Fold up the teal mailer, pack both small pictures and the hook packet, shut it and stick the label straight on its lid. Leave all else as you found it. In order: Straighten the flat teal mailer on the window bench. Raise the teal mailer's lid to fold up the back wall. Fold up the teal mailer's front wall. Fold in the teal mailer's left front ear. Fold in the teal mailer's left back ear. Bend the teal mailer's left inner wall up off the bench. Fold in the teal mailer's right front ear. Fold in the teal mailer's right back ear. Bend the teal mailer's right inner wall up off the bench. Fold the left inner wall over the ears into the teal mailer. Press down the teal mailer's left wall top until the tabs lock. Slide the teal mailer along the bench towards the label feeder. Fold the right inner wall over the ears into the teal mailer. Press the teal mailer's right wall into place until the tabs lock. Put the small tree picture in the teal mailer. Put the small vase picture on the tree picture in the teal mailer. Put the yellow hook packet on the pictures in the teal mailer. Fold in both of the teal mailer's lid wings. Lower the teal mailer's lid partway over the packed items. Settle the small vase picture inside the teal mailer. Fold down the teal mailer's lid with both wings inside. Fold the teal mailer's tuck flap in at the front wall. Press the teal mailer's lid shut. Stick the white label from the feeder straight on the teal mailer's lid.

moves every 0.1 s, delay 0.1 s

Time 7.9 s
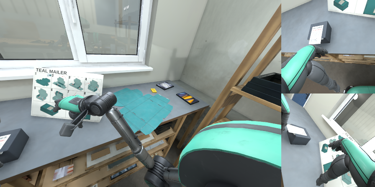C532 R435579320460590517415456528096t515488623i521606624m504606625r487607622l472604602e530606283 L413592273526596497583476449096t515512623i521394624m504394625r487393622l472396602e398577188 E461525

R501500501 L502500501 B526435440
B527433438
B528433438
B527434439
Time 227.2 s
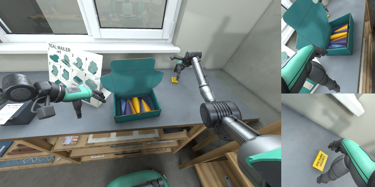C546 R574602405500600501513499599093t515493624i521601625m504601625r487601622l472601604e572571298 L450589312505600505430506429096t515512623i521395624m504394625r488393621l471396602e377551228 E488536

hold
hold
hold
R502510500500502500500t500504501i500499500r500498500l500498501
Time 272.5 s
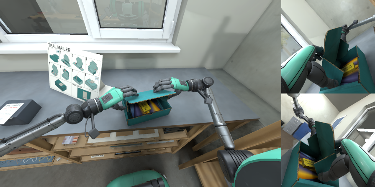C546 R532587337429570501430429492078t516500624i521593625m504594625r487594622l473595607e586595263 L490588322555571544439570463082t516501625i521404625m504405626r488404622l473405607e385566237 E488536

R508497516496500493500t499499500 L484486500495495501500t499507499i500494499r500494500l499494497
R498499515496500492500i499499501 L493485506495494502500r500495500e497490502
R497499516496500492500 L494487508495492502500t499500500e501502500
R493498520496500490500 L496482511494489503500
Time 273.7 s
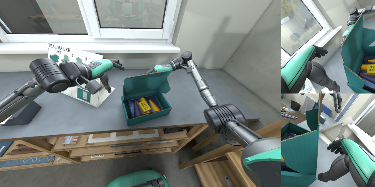C546 R521590364465593492407465494080t515499624i521593626m504594625r487595622l473596607e576574294 L476563335523589540461546420096t515512623i521394624m504394625r488393622l472396602e391564250 E488536

R477522495506492501500 L507472521492483505500
R485520492502492501500 L521475521493484504500
R487520491500492501500 L536478521494486503500
R491518488500493500500 L548484519495488502500e553474542
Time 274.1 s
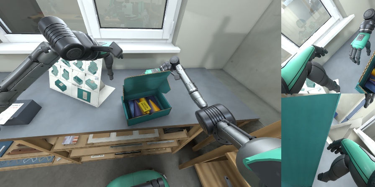C546 R511599364465594498408466480080t515499624i521593626m504594625r487595622l473596607e570576295 L478552344509594533479534408096t515512623i521394624m504394625r488393622l472396602e403557269 E488536

R496516484500495500500 L554490517496490501500e552471534
R500510487 L555496515497492501500e552475526
R501504493 L555501514497493501500e553481519
R500500498 L540503509498495500500
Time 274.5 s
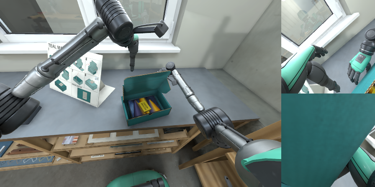C546 R508606359466594496410466473080t515499624i521593626m504594625r487595622l473596607e569579292 L498548351502596527493527404096t515512623i521394624m504394625r488393622l472396602e425546283 E488536

L519502504
hold
hold
hold
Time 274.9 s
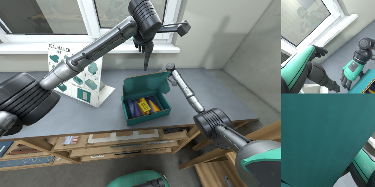C546 R508606358466594495410466473080t515499624i521593626m504594625r487595622l473596607e569580292 L508549354501597525497525403096t515512623i521394624m504394625r488393622l472396602e435543286 E488536

hold
hold
hold
hold
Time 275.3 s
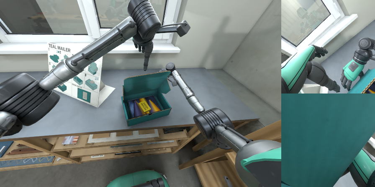C546 R508606358466594495410466473079t515499624i521593626m504594625r487595622l473596607e569580292 L508549354501597525497525403096t515512623i521394624m504394625r488393622l472396602e435543286 E488536

hold
hold
hold
hold
hold
hold
hold
hold
hold
hold
Rt500499500
hold
hold
hold
hold
Rt501501500
hold
hold
hold
hold
hold
hold
hold
hold
hold
hold
hold
Rt501499500
hold
hold
hold
hold
hold
hold
hold
hold
hold
Rt501500500
hold
hold
hold
hold
hold
Rt500501500
hold
hold
hold
Rt500499500
hold
hold
hold
hold
hold
hold
hold
hold
hold
hold
Rt501500500
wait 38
Rt500501500
hold
hold
hold
Rt500499500
hold
hold
hold
hold
hold
Rt501500500
hold
hold
hold
hold
hold
hold
hold
hold
hold
hold
hold
hold
hold
hold
hold
hold
hold
hold
hold
Rt501499500
hold
hold
hold
hold
hold
hold
Rt500501500
hold
hold
hold
hold
hold
hold
hold
hold
L503502491
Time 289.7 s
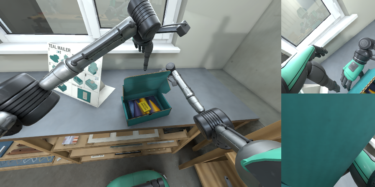C546 R508606358466594495410466473079t515500624i521593626m504594625r487595622l473596607e569580292 L508549354501597525497525403096t515512623i521394624m504394625r488393622l472396602e435544286 E488536

Rt500499500 L506504482
L507506478500501500500
L507507478
Rt501500500 L507509479
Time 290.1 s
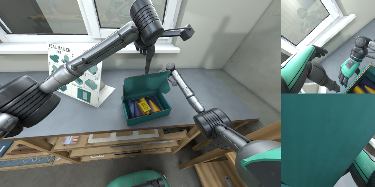C546 R508606358466594495410466473080t515499624i521593626m504594625r487595622l473596607e569580292 L510550348501597525497525403096t515512623i521394624m504394625r488393622l472396602e435545286 E488536

L508511479e499504499
L508515478e497500500
L507517478t501503499e495498500
Rt499500500 L507519478t502503499e496502499
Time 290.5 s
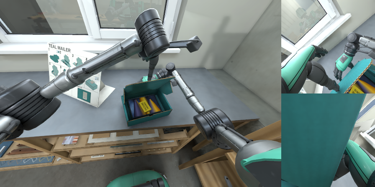C546 R508606358466594495410466473080t516499624i521593626m504594625r487595622l473596607e569580292 L513554340502597525496525403096t514510624i521394624m504394625r488393622l472396602e434547285 E488536

L507519478
L507522479t502503499
R500500500 L507527482
L506529484
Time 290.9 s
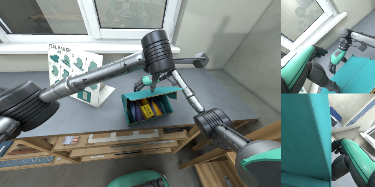C546 R508606359466594496410466473080t515499624i521593626m504594625r487595622l473596607e569580293 L516561331502597524496524403096t515513623i521394624m504394625r488393622l472396602e433549285 E488536

L505523484
L503513489
L502505495t502501499
hold
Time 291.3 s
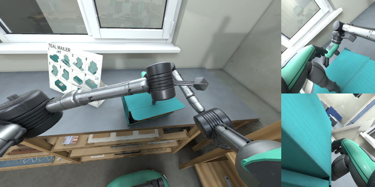C546 R508606358466594495410466474080t515499624i521593626m504594625r487595622l473596607e569580292 L518570325502597525496525403096t515513622i521394624m504394625r488393622l472396602e433554284 E488536

Lt502500500
Lt502499500
Lt504498501
Lt503497501
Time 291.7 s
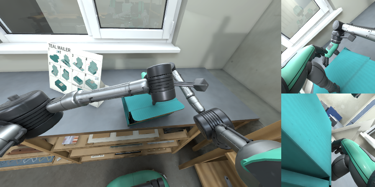C546 R508606358466594496410466474080t515499624i521593626m504594625r487595622l473596607e569580292 L518571325502597525496525403096t515512622i521394624m504394625r488393622l472396602e433554284 E488536

Lt502497501
Lt501497501
Lt501499500
hold
